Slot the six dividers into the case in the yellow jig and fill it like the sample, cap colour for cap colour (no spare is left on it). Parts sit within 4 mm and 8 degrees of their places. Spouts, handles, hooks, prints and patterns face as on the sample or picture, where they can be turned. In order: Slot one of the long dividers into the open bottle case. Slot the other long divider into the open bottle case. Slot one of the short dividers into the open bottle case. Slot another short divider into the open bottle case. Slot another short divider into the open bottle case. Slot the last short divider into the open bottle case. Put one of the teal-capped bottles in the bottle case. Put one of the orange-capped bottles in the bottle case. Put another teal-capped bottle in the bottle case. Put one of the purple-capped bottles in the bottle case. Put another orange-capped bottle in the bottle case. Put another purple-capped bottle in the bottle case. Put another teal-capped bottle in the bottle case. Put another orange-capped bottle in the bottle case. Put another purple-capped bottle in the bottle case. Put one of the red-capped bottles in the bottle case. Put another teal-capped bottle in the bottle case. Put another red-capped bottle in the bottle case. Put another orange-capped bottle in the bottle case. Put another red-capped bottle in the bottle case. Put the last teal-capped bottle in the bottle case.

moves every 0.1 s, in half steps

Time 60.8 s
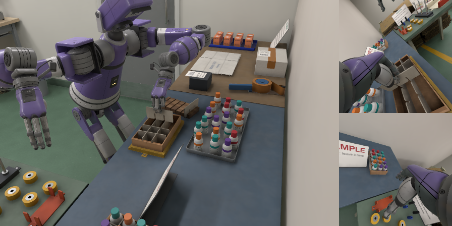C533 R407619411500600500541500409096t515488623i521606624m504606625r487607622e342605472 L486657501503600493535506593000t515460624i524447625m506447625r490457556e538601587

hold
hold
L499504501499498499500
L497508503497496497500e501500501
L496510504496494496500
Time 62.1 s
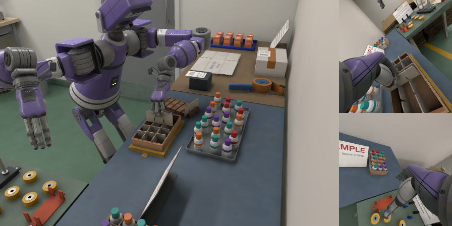C533 R407619411500600500541500409096t515488623i521606624m504606625r487607622e342606471 L485661502505599490532508594000t515460624i524448625m506447625r490457556e538605587

L496504501501500501500
L500506500501500504500
L504508499503500506500
L507506499501500507500
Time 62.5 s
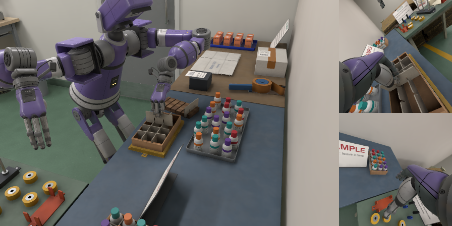C533 R407619411500600500541500409096t515488623i521606624m504606625r487607622e342606471 L485663502503600491532507594000t515460624i524448625m507447625r490457556e538605587

hold
hold
hold
L500508497503498500500t502487495i498507497
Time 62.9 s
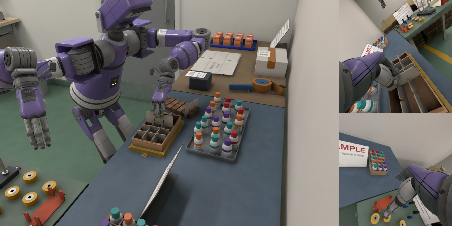C533 R407619411500600500541500409096t515488623i521606624m504606625r487607622e342606471 L485663502501600491532508594000t515460624i524448625m507447625r490457556e538606588

L500518497t502484494i498509497m499508496
L500524500
L499526501
L501526501t502484494i497509496
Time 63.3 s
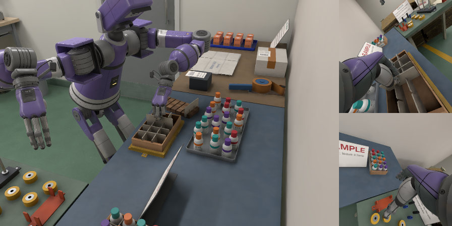C533 R407619411500600500541500409096t515488623i521606624m504606625r487607622e342606471 L485667501501600493531507595000t515460624i524448626m507447625r490457556e538608587

L500526500e499510496
L500526500
L500522500
L500518500
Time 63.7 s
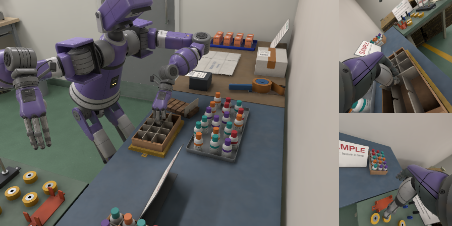C533 R407619411500600500541500409096t515488623i521606624m504606625r487607622e342606471 L485672501501600493531507595000t514460624i523448625m507447625r490457556e538611587

L500512500
L500508500
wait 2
Lt501492497i499504498m499504498
L500506500t500501500i500501500m500501500
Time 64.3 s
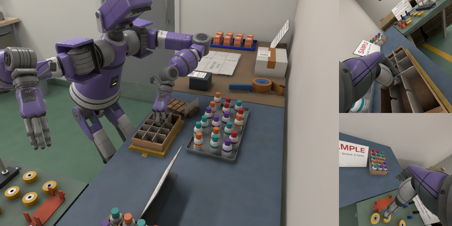C533 R407619411500600500541500409096t515488623i521606624m504606625r487607622e342606471 L485673501501600492531507595000t514460624i523448625m507447625r490457556e537612586

Li500499500m500499500
Lt500501500i500498500m500498500
Lt500501500i500498500m500497500
L500498500t500502500i500497500m500497500
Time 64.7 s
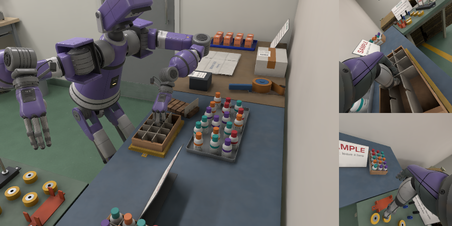C533 R407619411500600500541500409096t515488623i521606624m504606625r487607622e342606471 L485674501501600493531507595003t514463624i523446625m506444625r490457556e537613586

L500486500t501509500i500490500m500491500r500502504
L503470503i500490500m500491500r500501505
L519456518499502499500r500501505
L533454535500506500500r500501505
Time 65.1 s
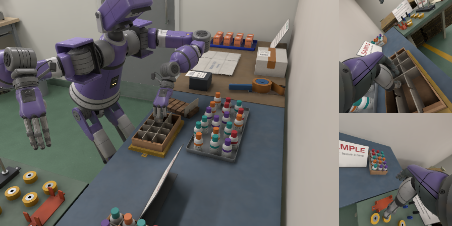C533 R406620410500600500541500409096t515488623i521606624m504606625r487607622e342606471 L488667504502600492532507594021t515471624i523436625m507435625r490458561e538609589

L536466538503518500500r500501504
L530482532503530500500r500501504
L526492522503536500500
L523494520500538500500e499486521
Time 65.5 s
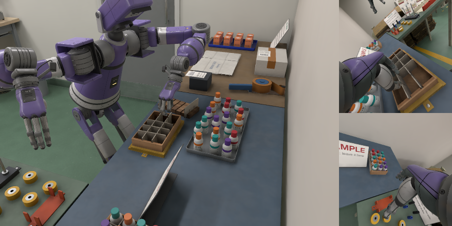C533 R407620411500600500541500409096t515488623i521606624m504606625r487607622e342606471 L494664510500600494551505586022t515472624i523435625m507435625r490459566e538602599

L521498521501538499500
L521496521503538500500
L521498521503538500500
L520498520501538501500
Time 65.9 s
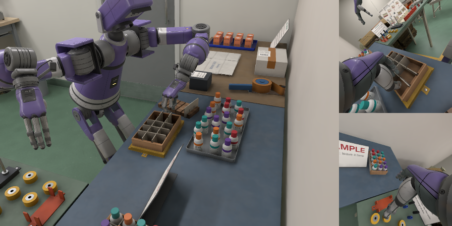C533 R407619411500600500541500409096t515488623i521606624m504606625r487607622e342606471 L499663515498600495573505569022t515472624i523435625m507435625r490459566e538603601

L520498522503540500500
L520498522501540499500e500508494
L520498520501538499500e500504492
L520498520501536499500e500504489
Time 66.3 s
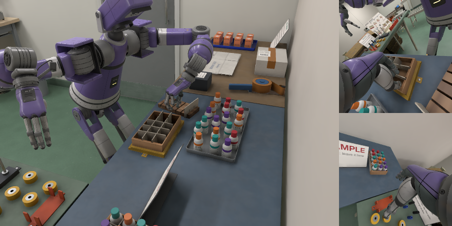C533 R407619411500600500541500409096t515488623i521606624m504606625r487607622e342605472 L503662519497600496589504545022t515472624i523435625m507435625r490459566e538606601

L520498520501538499500e501506490
L519498521501538499500e501504487
L521498521501538499500e500504486
L521498521501538499500e500500483
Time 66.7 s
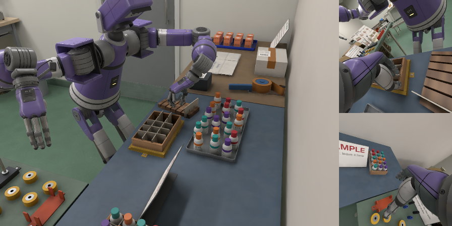C533 R407619411500600500541500409096t515488623i521606624m504606625r487607622e342606471 L506662523497600497597503523022t515472624i523435625m507435625r490459566e538607599

L521500521501538499500e500498483
L519500521501536499500
L520496520503538497500
L521498521503538497500
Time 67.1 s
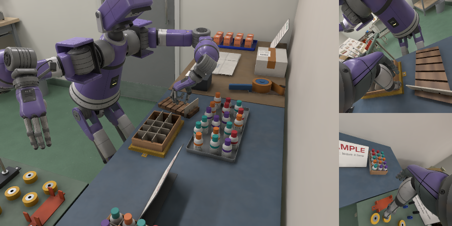C533 R407619411500600500541500409096t515488623i521606624m504606625r487607622e342605472 L511661528498600499600502491022t515472624i523435625m507435625r490459566e538607596

L521498521501538499500
L519500521501536499500
L520500522501538499500e500490486
L519498521500538497500
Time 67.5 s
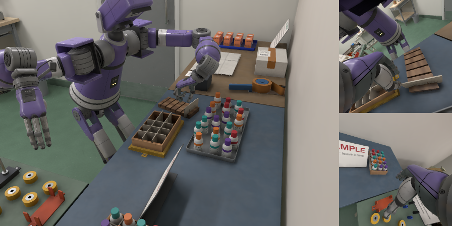C533 R407620411500600500541500409096t515488623i521606624m504606625r487607622e342606471 L516661533498600500594502465022t515472624i523435625m507435625r490459566e538606593

L521498521500538497500
L524500524501536499500
L532506534501528499500
L537512542501520499500
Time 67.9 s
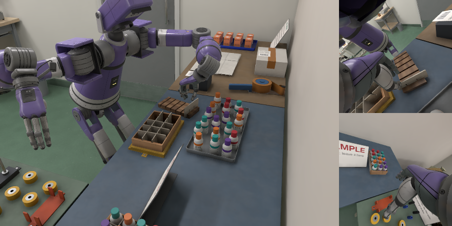C533 R407620411500600500541500409096t515488623i521606624m504606625r487607622e342606471 L522662539499600500583501444022t515472624i523435625m507435625r490459566e538606592

L530520532501512499500
L516524515
L503518503
hold
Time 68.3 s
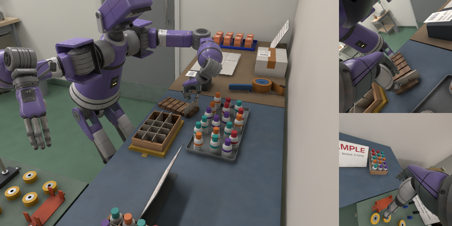C533 R407620411500600500541500409096t515488623i521606624m504606625r487607622e342606471 L524666542500600501581501441022t515472624i523435625m507435625r490459566e538608595

hold
hold
L500510500t500496501i501505500m500504501
L499520499499500499500e500502497
L500526500t500496500i500505500m500505500
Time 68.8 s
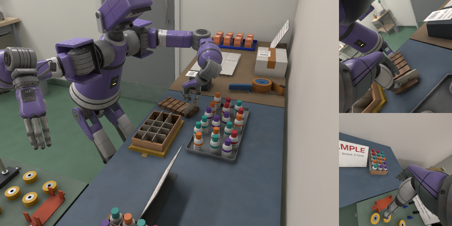C533 R407619411500600500541500409096t515488623i521606624m504606625r487607622e342606471 L524667542500600501581500441018t515470624i524437626m507437626r490459566e538609595

L500524500t500494500i500506500m500506500
L500520500t500494500i500505500m500506500
L500514500i500506500m500506500
L500508500t500495500i500506500m500506500
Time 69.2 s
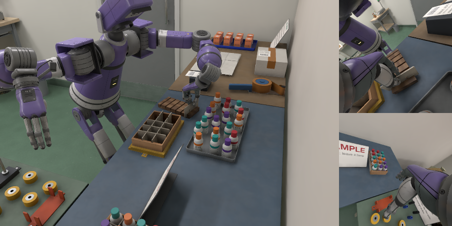C533 R407619411500600500541500409096t515488623i521606624m504606625r487607622e342606471 L524672542500600500581500441004t515463625i524445626m507444626r490459566e538610595

L500504500t500494500m500505500
Lt500498499i499502499m500501499
Lt500493497i499503498m499502498r500500499
L500500500t501488495i498505497m499504497r500500497
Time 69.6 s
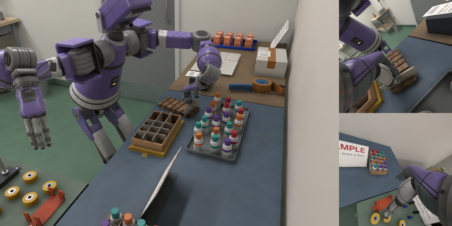C533 R407619411500600500541500409096t515488623i521606624m504606625r487607622e342606471 L524673542500600500581500441000t515462625i524447626m507447625r490459566e538611595

L500496500t502486495i498507497m499506497
L500482500r500500497
L497466497r500500497
L484448487
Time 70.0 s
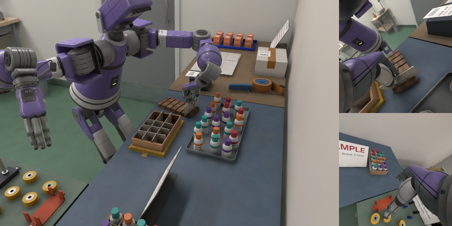C533 R407619411500600500541500409096t515488623i521606624m504606625r487607622e342606471 L524669542500600500581500441000t515461624i523447625m506447625r490459562e538609595

L471440475500496500500r500500497e500470483
L467452471500482503500e500476486
L470472473500470503500r500499497e500488497
L477488480500462503500e500498508
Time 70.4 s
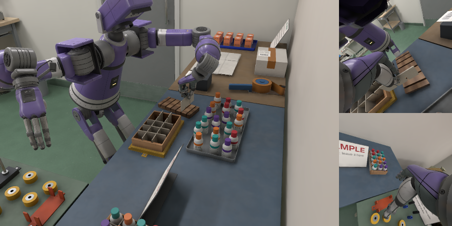C533 R406620411500600500541500409096t515488623i521606624m504606625r487607622e342606471 L519660537500600500586500448000t515461624i523447625m506447625r490459559e538605593

L483492483499460501500
L481494485499460501500t501488496r500499498
L481494485500460503500
L481494485499460504500
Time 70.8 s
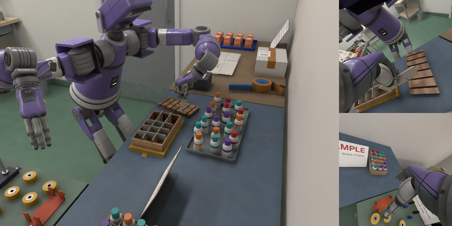C533 R407620411500600500541500409096t515488623i521606624m504606625r487607622e342606471 L514658533499600500598501478000t515461624i523447625m506447625r490458556e539605596

L481496485497462503500
L481496485499462501500e499494524
L480496483499460501500e499492521
L483494483499460501500e499494524
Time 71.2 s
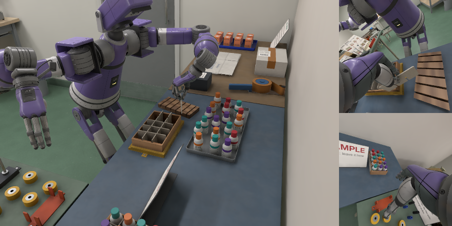C533 R407619411500600500541500409096t515488623i521606624m504606625r487607622e342605472 L510657530498600498600502507000t515461624i523447625m506447625r490458556e538604601

L481496485499462501500e499498524
L481494485496462501500e497496525
L481496485496462501500e497494523
L483494483499460501500
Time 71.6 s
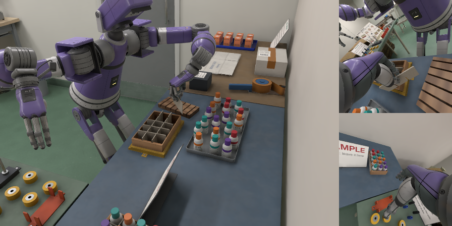C533 R407619411500600500541500409096t515488623i521606624m504606625r487607622e342605472 L506656526498600496594503535000t515461624i523447625m506447625r490458556e538603606

L481494485499460501500
L480494483497460500500
L481496485497460500500
L481496485497460503500
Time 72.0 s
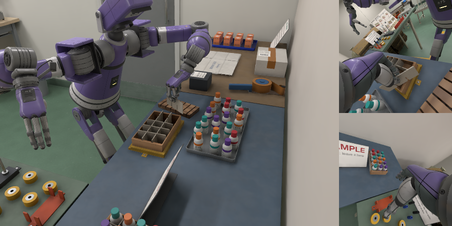C533 R407619411500600500541500409096t515488623i521606624m504606625r487607622e342605472 L502655523499600495579504561000t515461624i523447625m506447625r490458556e537602609

L480494483497460503500e497480511
L480494483497460500500e497474503
L480496483497460500500e497472500
L479496485497462500500
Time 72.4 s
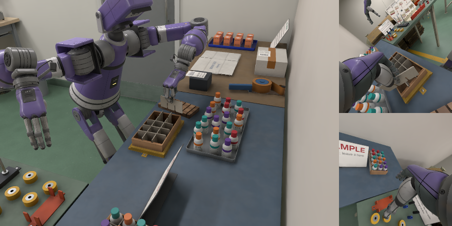C533 R407620411500600500541500409096t515488623i521606624m504606625r487607622e342606471 L498654519500600493558506581000t515461624i523448625m506447625r490458556e537597610

L479496482497462500500
L471500475500466500500
L464502468500472500500
L469512472
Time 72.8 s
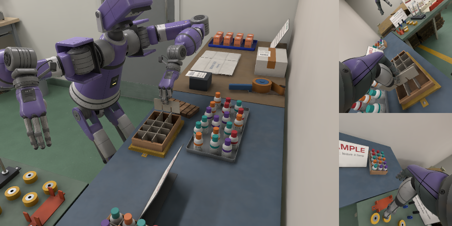C533 R407619411500600500541500409096t515488623i521606624m504606625r487607622e342605472 L492654514503600492538506592000t515461624i523448625m506447625r490458556e537593603

L480520483499494501500
L494516494
hold
L500500500
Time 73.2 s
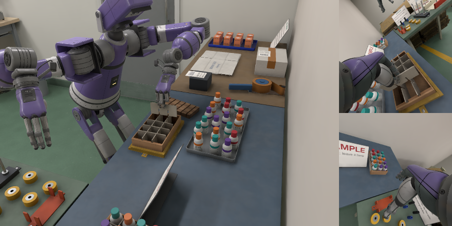C533 R407619411500600500541500409096t515488623i521606624m504606625r487607622e342605472 L490656512502600492535507593000t515461624i523448625m506447625r490458556e538595600

hold
hold
L497504500503498497500
L493506499508496494500e500484475
L493506499507496496500
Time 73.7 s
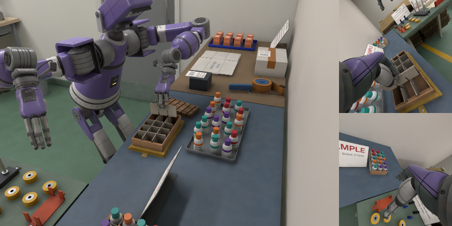C533 R407619411500600500541500409096t515488623i521606624m504606625r487607622e342605472 L489657512504600494534504594000t515461624i523448625m506447625r490458556e538594597

L497506500504498499500
L499510501
L500512500
L501512499
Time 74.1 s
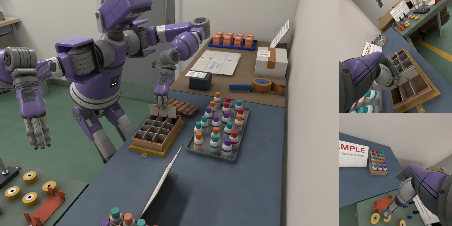C533 R407619411500600500541500409096t515488623i521606624m504606625r487607622e342606471 L488659512505600496533502594000t515461624i523448625m506447625r490458556e538595595

L503512500
L503512500
L500510500
L497508500
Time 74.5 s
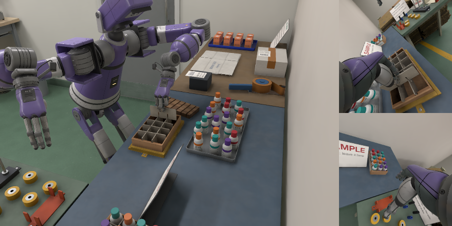C533 R407619411500600500541500409096t515488623i521606624m504606625r487607622e342606471 L489661512505600496533502594000t514461624i523448625m506447625r490458556e538596595

L494506503
L496504501
L500506500501500504500
L504506499501500507500
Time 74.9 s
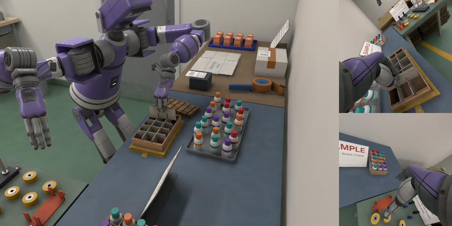C533 R407619411500600500541500409096t515488623i521606624m504606625r487607622e342606471 L488662512504600497533502594000t514461624i523448625m506447625r490458556e538597595

L507506499501500507500
L504504499503500506500
hold
L501500499
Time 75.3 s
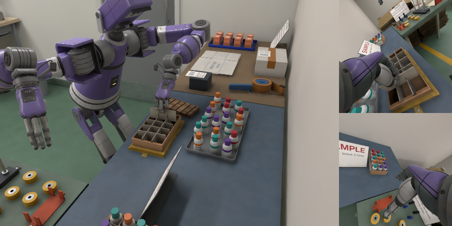C533 R407619411500600500541500409096t515488623i521606624m504606625r487607622e342606471 L489663512500600498533502594000t514461624i523448625m506447625r490458556e538597596

hold
hold
L501506501499500501500t503483494i498508497m500508496r500499500
L501514501t503482493i498509497
